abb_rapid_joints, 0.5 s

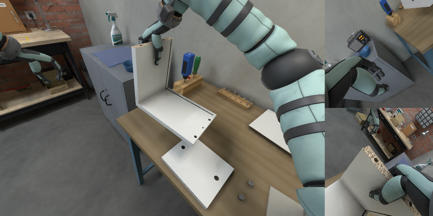R joints 106 52 -52 80 126 -107 48, 570 -96 277, -9 -7 -99, 75 65 -11, 10, tips 14 27 104, 18 50 105, 3 50 104. L joints 91 56 -47 56 126 -94 -1, 668 255 187, 0 0 -100, -66 75 0, 18, tips 13 -24 105, 20 -55 105, 6 -55 105. Torso joints 196. Base. Head -14 32. Camera 180 -21 441, 71 -21 -68, -24 -97 5
T_ROB_R: MoveAbsJ [106.0,51.6,-52.2,80.5,126.1,-106.6,47.9], vmax, fine, tool0;
T_ROB_R: g_MoveTo 10.5;
T_ROB_R: Set_thumb [13.7,26.9,103.9];
T_ROB_R: Set_index [17.7,50.4,105.2];
T_ROB_R: Set_middle [2.7,49.6,104.5];
T_ROB_L: MoveAbsJ [91.1,56.2,-47.3,56.2,125.5,-94.1,-1.0], vmax, fine, tool0;
T_ROB_L: g_MoveTo 17.8;
T_ROB_L: Set_thumb [12.6,-24.1,104.6];
T_ROB_L: Set_index [19.7,-54.6,105.4];
T_ROB_L: Set_middle [5.5,-54.5,105.0];
Set_torso [195.9];
Set_base [0.0,0.0,0.0];
Set_head [-14.0,32.3];

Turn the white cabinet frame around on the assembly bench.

T_ROB_R: MoveAbsJ [111.0,54.8,-61.4,80.5,121.0,-108.3,71.8], vmax, fine, tool0;
T_ROB_R: g_MoveTo 0.0;
T_ROB_R: Set_thumb [14.5,49.8,93.9];
T_ROB_R: Set_index [16.7,32.6,97.2];
T_ROB_R: Set_middle [3.6,41.7,100.6];
T_ROB_L: MoveAbsJ [91.0,56.3,-47.2,56.4,125.5,-94.1,-1.0], vmax, fine, tool0;
T_ROB_L: g_MoveTo 17.7;
T_ROB_L: Set_thumb [12.9,-24.3,104.1];
T_ROB_L: Set_index [19.8,-53.8,104.9];
T_ROB_L: Set_middle [5.5,-54.7,105.1];
Set_base [0.2,0.1,0.0];
